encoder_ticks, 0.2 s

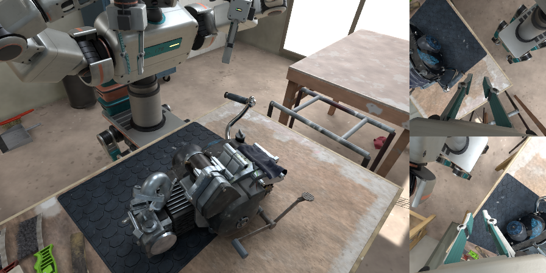R joints 157 47 -81 123 -96 138 -104, 382 -233 277, 4 -5 -100, 69 72 -1, 28. L joints 138 21 -73 92 -105 125 -103, 527 39 286, -1 -24 -97, -65 74 -17, 31. Torso joints 129. Camera 1092 -624 654, -54 55 -64, 69 72 3
3837,2583,1130,3446,952,3620,864,28,3622,2290,1223,3090,852,3475,871,31,129

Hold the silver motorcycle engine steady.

3826,2561,1098,3401,895,3611,951,28,3595,2298,1231,3051,840,3452,952,31,129
